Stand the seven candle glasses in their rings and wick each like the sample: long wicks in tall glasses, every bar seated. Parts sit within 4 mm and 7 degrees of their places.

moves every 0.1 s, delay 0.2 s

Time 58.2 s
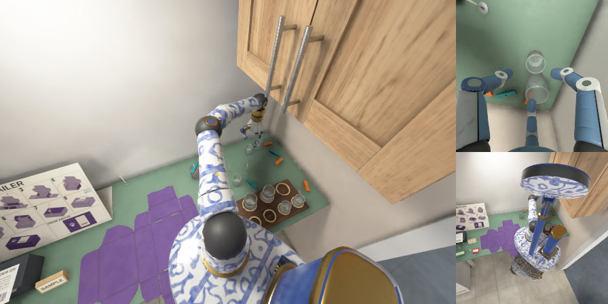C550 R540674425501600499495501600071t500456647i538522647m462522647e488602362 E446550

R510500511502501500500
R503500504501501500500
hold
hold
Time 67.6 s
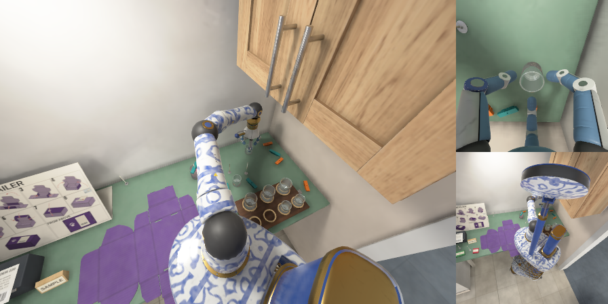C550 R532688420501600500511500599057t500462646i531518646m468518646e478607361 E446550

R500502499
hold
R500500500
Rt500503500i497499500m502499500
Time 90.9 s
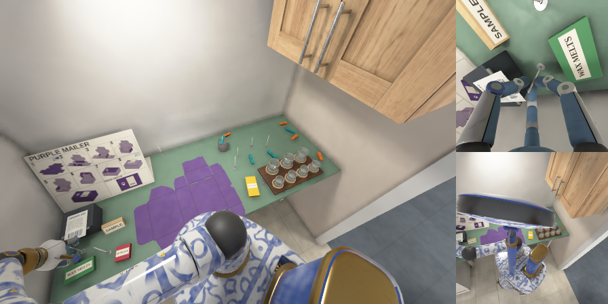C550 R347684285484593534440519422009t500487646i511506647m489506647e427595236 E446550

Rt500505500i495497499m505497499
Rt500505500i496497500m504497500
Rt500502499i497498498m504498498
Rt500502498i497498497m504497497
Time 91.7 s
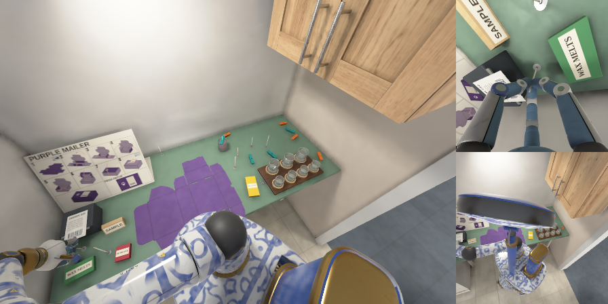C550 R347684285484593534440519422000t500491647i506504646m494504647e427594236 E446550

R500488500
R500475500
R501461502
R509456508499503500500e510473501
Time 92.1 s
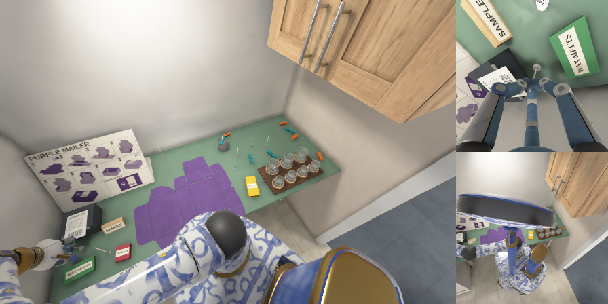C550 R347678284484593534440519422000t500491647i506504646m493504647e428591236 E446550

R520460516498506500500e513471500
R535470526497510500500e515469501
R546479534496513500500e517467504
R553489539495515501500e515469507
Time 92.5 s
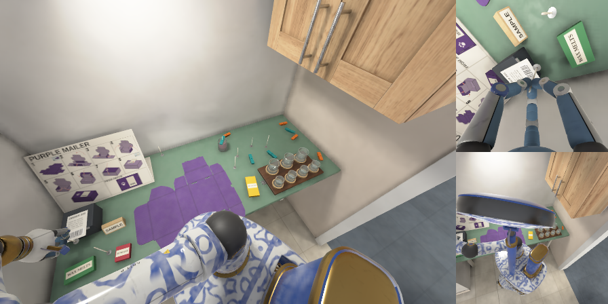C550 R358661292487594533432515428000t500491647i506504646m493504647e433578236 E446550

R556496540496516500500i498498499e513473509
R558500539496516500500e511476511
R559501538496516500500e509479513
R559502537496517499500e507481515
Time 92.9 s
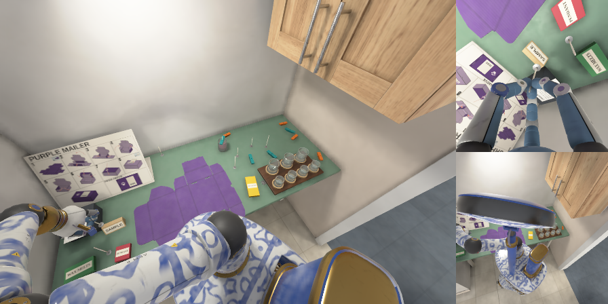C550 R381659308492596528418510444000t500491647i507504646m493504647e439566240 E446550

R559502537497517499500e505483517
R560502535497517499500e504484518
R561501534497517499500e503485520
R561502533497517499500e502487522
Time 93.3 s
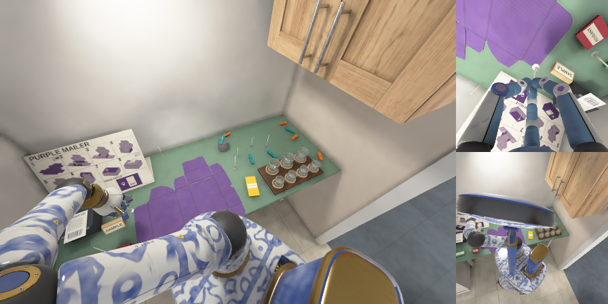C550 R406660322498597524407507464000t500491647i507504646m493504647e443557247 E446550

R562502533498517498500e501489525
R562502531498517498500e500491526
R563501530498517498500e498492528
R563502529498517498500e497493531
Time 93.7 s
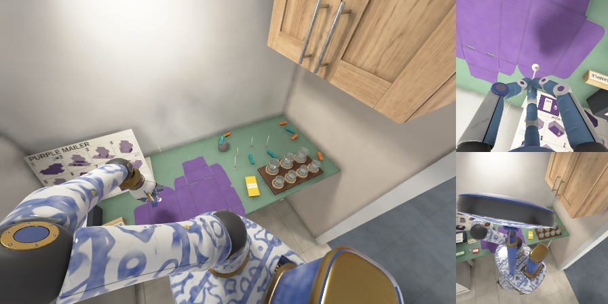C550 R429661334504598520401507484000t500491647i507504646m493504647e444551258 E446550

R563502528499517498500e497495534
R565502527499517497500e497497536
R565501526499517497500e497498539
R565501524500517497500e498500542
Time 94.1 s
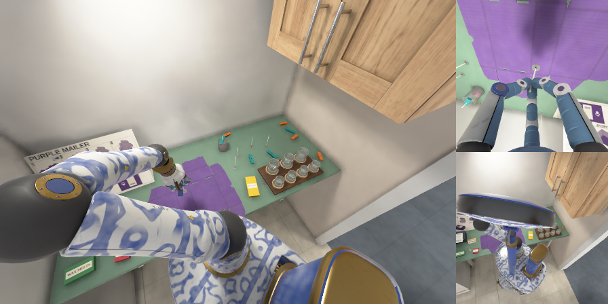C550 R455662345510598516401509508000t500491647i507504646m493504647e444548272 E446550

R566502524500518497500e500502545
R567502522500518497500e502504548
R568502521500517496500e505506550
R568501519500517496500e508508551
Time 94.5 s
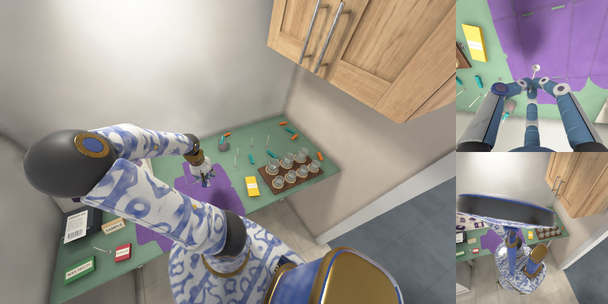C550 R483663353516598511406511532000t500491647i507504646m493504647e445548291 E446550

R568502518501517496500e511510551
R568502518501517496500e515512551
R568502516501516495500e519514550
R569501515501516495500e523516549
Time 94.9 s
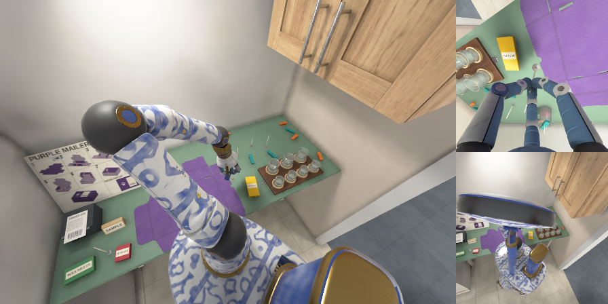C550 R514664361523597506418516556000t500491647i507504646m493504647e451551313 E446550

R570501513502517496500e526517548
R570502512502517496500
R570502511502516495500
R569502510503516494500
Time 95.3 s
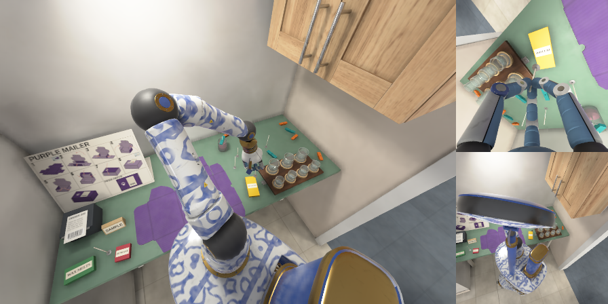C550 R542664366529596501435518574000t500491647i507504646m493504647e462558332 E446550

R569502508503516495500e537524535
R567502507503515495500e537526532
R562502506503513495500e537525527
R550501504502511496500
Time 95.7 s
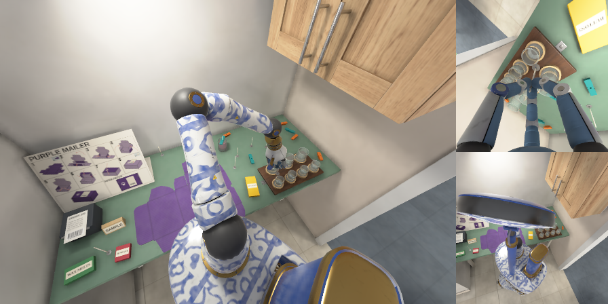C550 R567665368534594498451519585000t500491647i507504646m493504647e477567347 E446550

R535501502502508497500
R520500501
hold
hold
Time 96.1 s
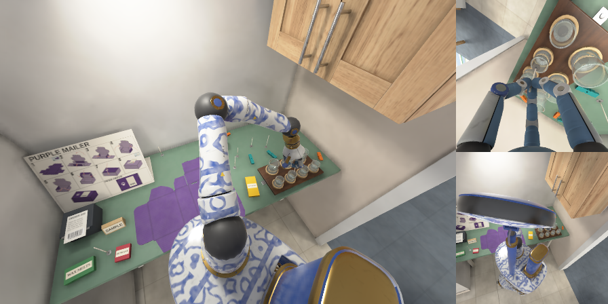C550 R583665369537593496463519591000t500491647i507504646m493504647e488573353 E446550

R499500501500500499500
hold
hold
R501505500501500505500
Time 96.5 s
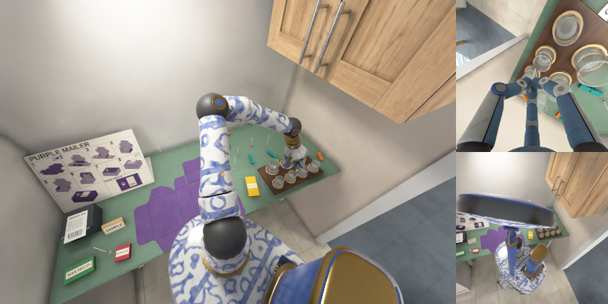C550 R583665369538593496463519591000t500491647i507504646m493504647e487574353 E446550

R501511499503500510500
R502517499504499512500
R501521499503499511500
R500524500502500507500
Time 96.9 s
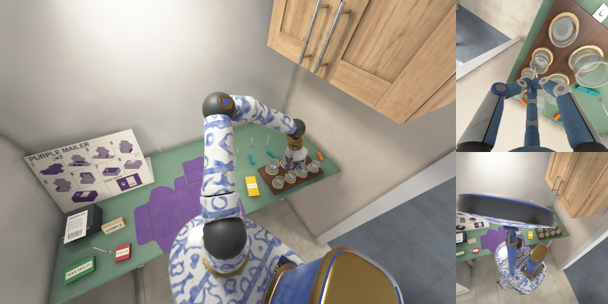C550 R583670369528596499461512591000t500491647i507504646m493504647e495572353 E446550

R500523500501500503500e511511505
R500517500
R500511499
R500505500500500500500t500503498i498500499m502497498
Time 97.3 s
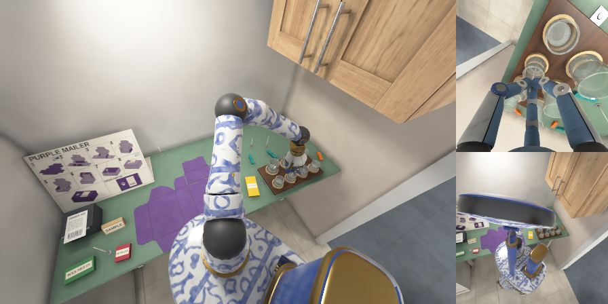C550 R583679369521598501460508591000t500491647i507504646m493504647e501575354 E446550

hold
hold
hold
hold
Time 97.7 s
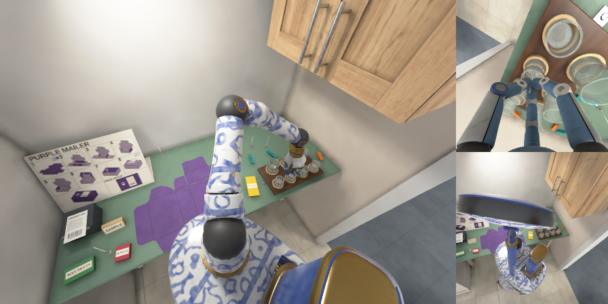C550 R583680369521598501460508591000t500491646i506504646m493504646e502576355 E446550

hold
R500500499
hold
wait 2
Rt500501499i499499499m502499499
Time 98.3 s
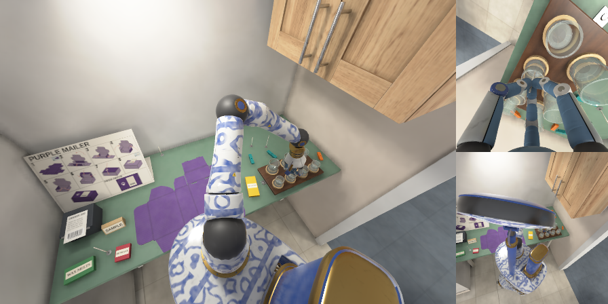C550 R583680369521598501460508591000t500491646i506504646m493504646e502576355 E446550

R500499500t500499500i500499500m501500500
Ri501501500m499500500
R500498500t500499500i502501500m498501500
R497490501500499500500t500498500i502502500m497501500
R491480502500497501500t500497500i503502500m497501500
R475473506499492501500t500493500i507504500m493504500
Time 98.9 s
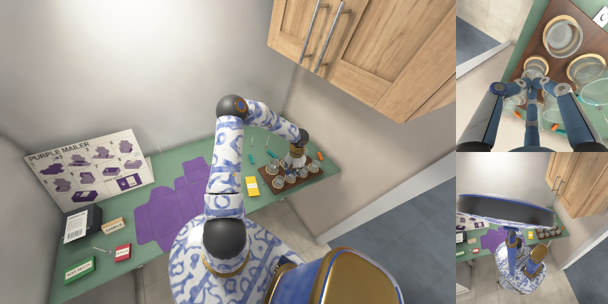C550 R583679369521598501460508591003t500490646i508505646m492505647e501575354 E446550

R459473510499487502500e467477486
R445479513498483502500e460477483
R437488515498480503500e461479481
R433495516498478503500e463483480
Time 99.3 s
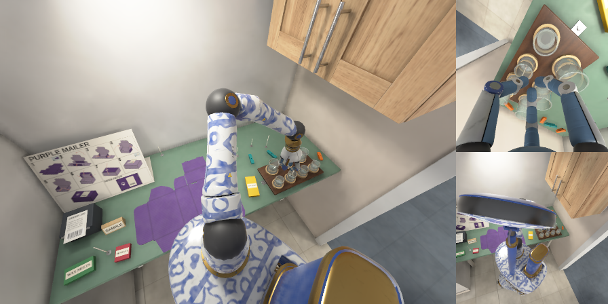C550 R567668373519598503445508583018t500483646i514509646m485508646e489565348 E446550

R432500516499478503500e466486480
R432502517499478502500e469489480
R434503517499478502500e472491481
R433503516499478503500e474493481
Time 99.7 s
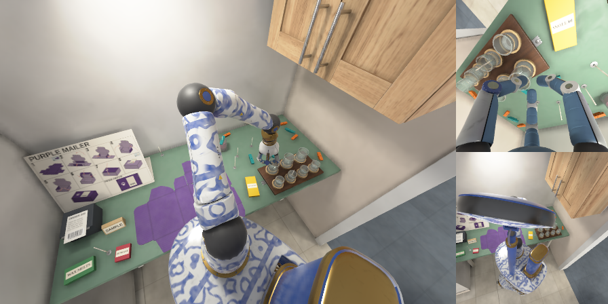C550 R539667380515599507421507561019t500483646i515509646m484509647e474559340 E446550

R433503516500478503500e476495482
R433503516501478502500e478496483
R433503516501478501500e479498485
R432503516501478501500e480500487
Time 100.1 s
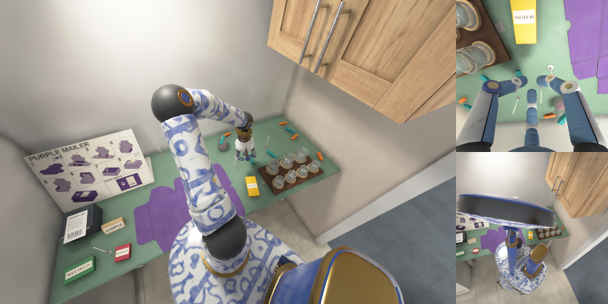C550 R514668386510599509407506537019t500483646i515509646m484509647e463557332 E446550

R432503516501478502500e481503488
R433503517501478502500e482505490
R434503516502478501500e483507492
R433503516502478501500e483508494
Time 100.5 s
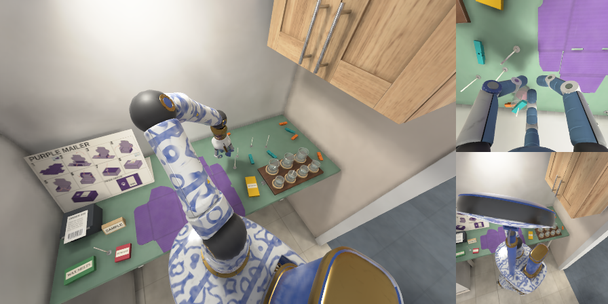C550 R486670393505599513400504506019t500483646i515509646m484509647e454558327 E446550

R433503516503478501500e483511495
R433503517503478500500
R433503516503478500500
R433503516503478500500
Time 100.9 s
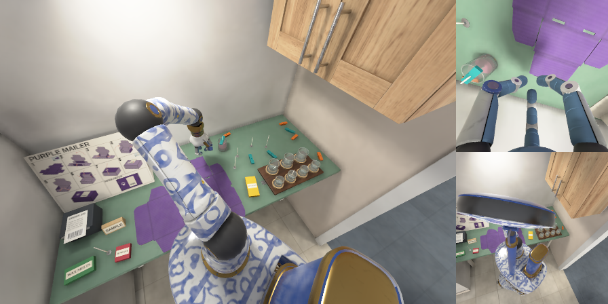C550 R458671400500599516403505474019t500483646i515509646m484509647e446563324 E446550

R434504517504479500500e484520503
R433503517504479500500e483524504
R433503517504478500500e485527505
R436503516504479500500e488529507
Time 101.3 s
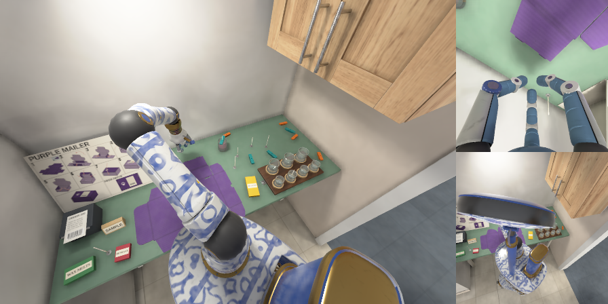C550 R426673408495598520418508443019t500483646i515509646m484509647e439572325 E446550

R442503515504481500500e490531510
R455502512504485500500
R468502509503490500500
R484501505502495501500
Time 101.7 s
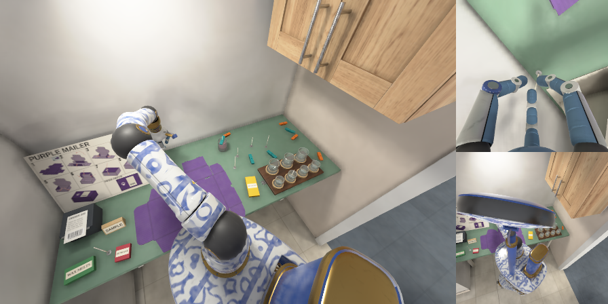C550 R401674414491597523437512423019t500483646i515509646m484509647e435584329 E446550

hold
hold
hold
hold
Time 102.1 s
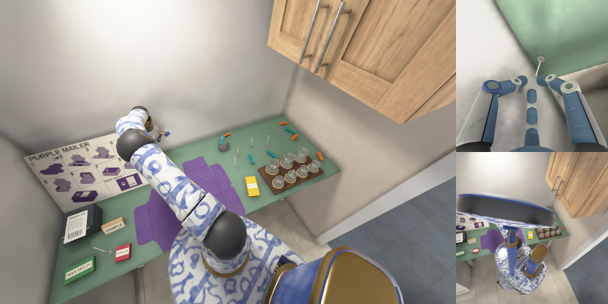C550 R397674415489597524441513421019t500483646i515509646m484509647e434587330 E446550

hold
R500499501
R500499501
R501499501
hold
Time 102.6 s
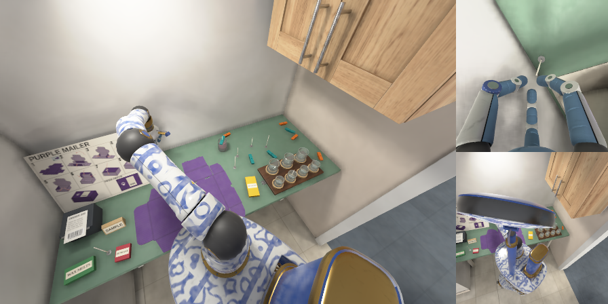C550 R397674415489596524440513421019t500483646i515509646m484509647e434587330 E446550

hold
hold
R501505498
R502512497
R501518497
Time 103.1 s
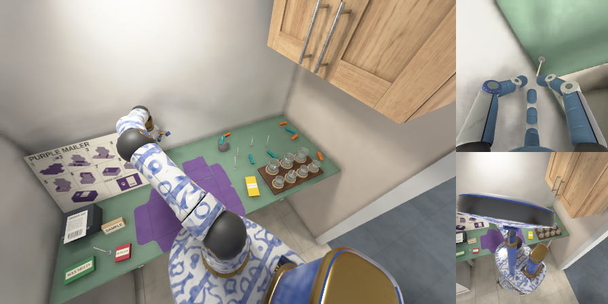C550 R397676415489596524440513421019t500483646i515509646m484509647e434587330 E446550

R501521498
R501519499
R501514499
R500507500
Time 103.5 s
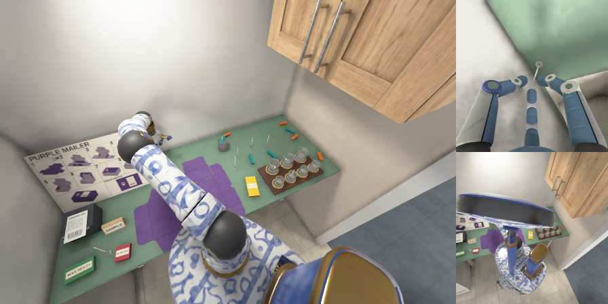C550 R398683414489597524440513421019t500483646i515509646m484509647e434590331 E446550

hold
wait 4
R500500499
hold
hold
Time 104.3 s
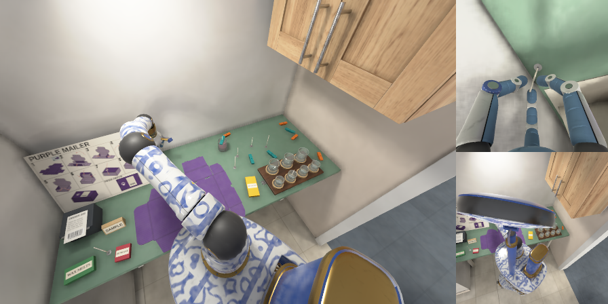C550 R398685414489596524440513421019t500483646i515509646m484509647e434591331 E446550

hold
Rt500504500i497498500m504498500
hold
Ri497498500m505498500
Rt500504501i496498501m505498500
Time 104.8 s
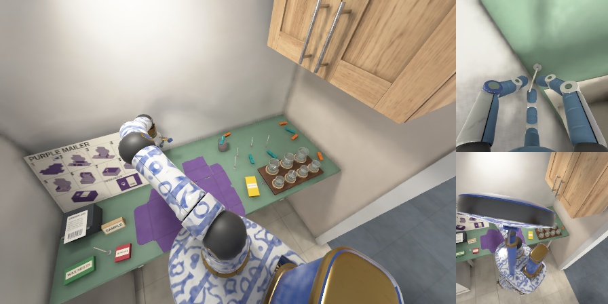C550 R398685414489596524440513421014t500485646i513508646m487507647e434591331 E446550

Rm505498500
Rt500504500i496497500m505497500
Rt500506500i495497500m505497500
Ri495497500m504497500
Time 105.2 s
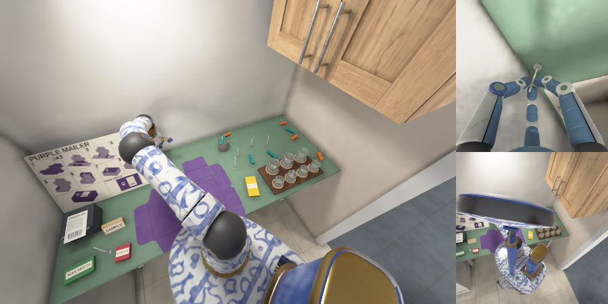C550 R398685414489596524440513421003t500490647i509505647m493505647e434591331 E446550

R500499500t500502500i498499499m501499499
R500496500t500502498i495497497m505497497
R502491499t500503497
R506484498500502500500i496497497
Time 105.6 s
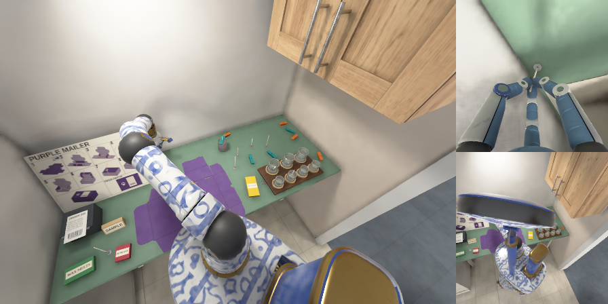C550 R398684414489596524440513421000t500492647i507504647m494504647e434591331 E446550

R516476495499506500500m504498498
R531471490497511500500e505469487
R546472486496516501500e508463484
R557478482495520501500e511463485
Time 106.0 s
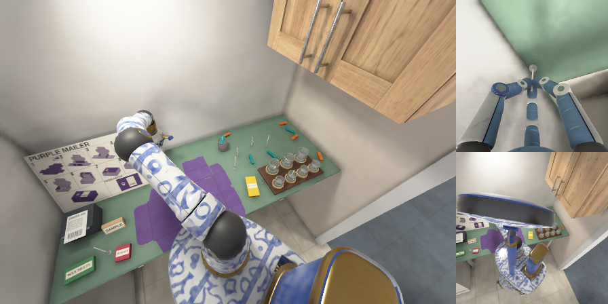C550 R407674411491597523432511428000t500492646i507504647m494504647e435581327 E446550

R563486480495523500500e513466487
R566492479495524500500e513472489
R566495480496524499500
R567497480496524499500
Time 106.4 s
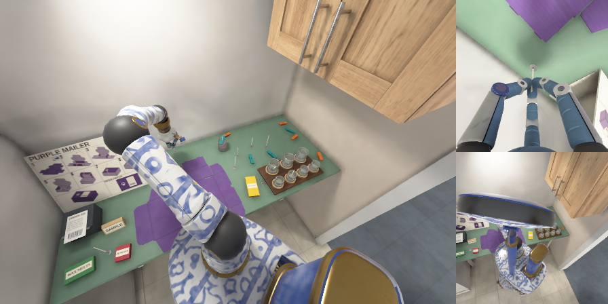C550 R433668403496598519412506453000t500492646i507504647m494504647e440567321 E446550

R567498480496524499500
R568498479496525499500e512487498
R567498479497525498500e510491499
R566498479497524498500e511492502
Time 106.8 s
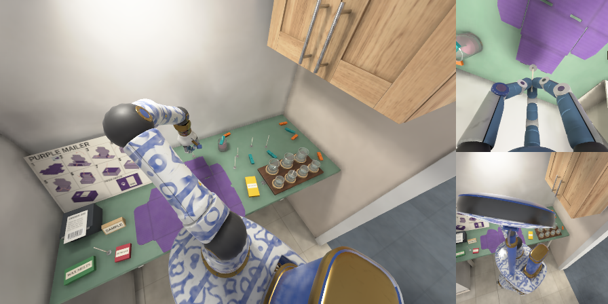C550 R457668395502599515402505481000t500492646i507504647m494504647e447559320 E446550

R566499480498524498500e512493505
R567499480498525498500e512495507
R567498480498525497500e513498510
R567498480499524497500e513499512
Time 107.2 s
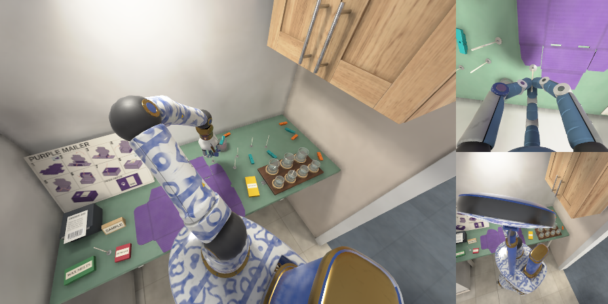C550 R485667386508599511401506515000t500492646i507504647m494504647e452555321 E446550

R567498480499524497500e514501514
R566499479499524496500t500502499i497498498m503497497e515503517
R566499479500524496500e517505519
R566498480501524496500e519506521
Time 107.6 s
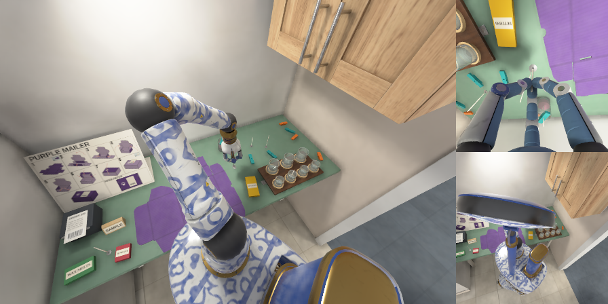C550 R516666376515599505415510552000t500492646i507504647m494503646e459555327 E446550

R567498480501524496500e521509522
R566498480501524495500e524510523
R564498480502523495500e526511523
R561498481502522495500e527512523
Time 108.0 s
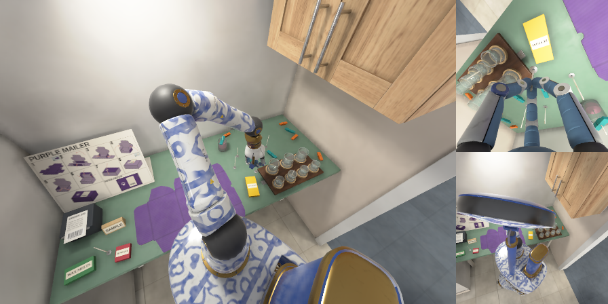C550 R541665369520598501435512575000t500491646i507504647m494503646e469557336 E446550

R552499484502519496500e525512519
R539501488501514497500e520510514
R523502493501508498500e512507509
R510501497e504503504
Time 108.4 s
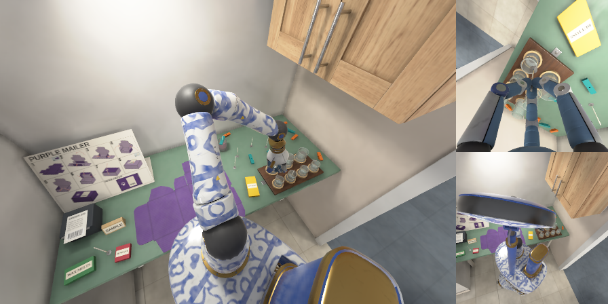C550 R564665361525597497460513591000t500491646i507504647m494503646e480562344 E446550

Rt500503499m503498499e499500500
R499499500500500499500
hold
hold
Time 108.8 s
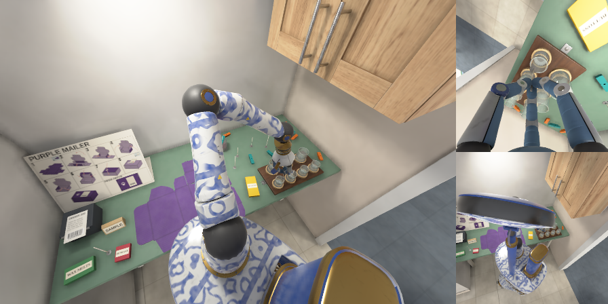C550 R565665361526596498461513591000t500492647i507504647m494503647e481563345 E446550

R501505500500500505500
R501510500501500511500
R502517500502500513500
R502521500502500512500
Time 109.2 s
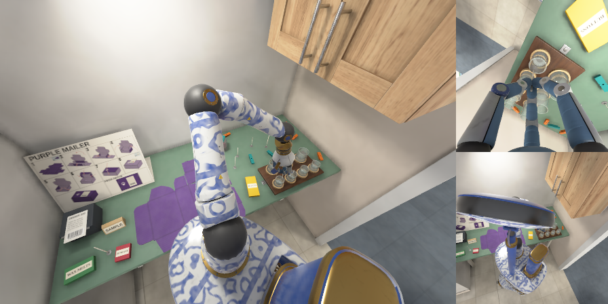C550 R565667361519598498460510591000t500492647i507504647m494503647e486563346 E446550

R501524500501500508500
R500522500
R499517500
R500511500
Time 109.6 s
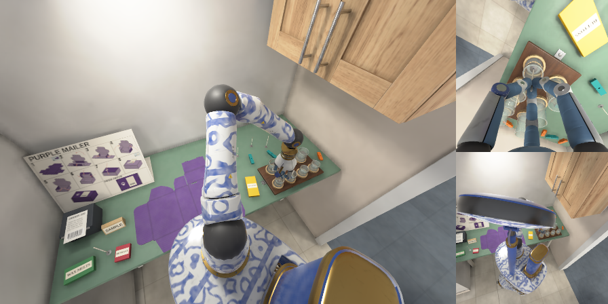C550 R565677361508600499460504591000t500492647i507504647m494503647e496566349 E446550

R500505500
hold
hold
hold
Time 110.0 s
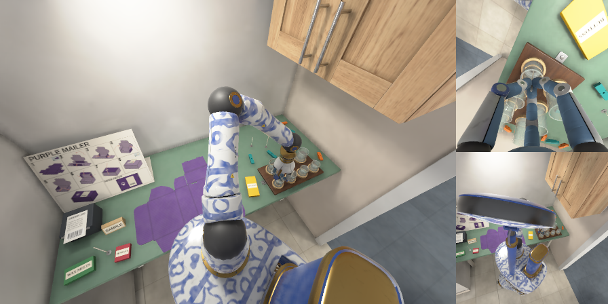C550 R565680361508600499460504591000t500492647i507504647m494503647e497567350 E446550

Ri498498499m503499499
R500499500t500501500i499499500m501500500
R500498500t500499500i501500500m499500500
R499497500t500498500i501501500m499500500
R494491500i502501499m498501499
